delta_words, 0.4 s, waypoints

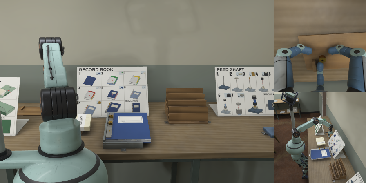R -495 672 1501, -1 100 0, -86 -1 51, 46, tips 0 -31 133, 27 16 133, -27 15 132. Base. Camera 683, 0 34 94, 100 -1 0

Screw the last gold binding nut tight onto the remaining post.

R left 3 up 22 away 12 tipaway 0 open 1t500500500i500500500m500500500 B500500500
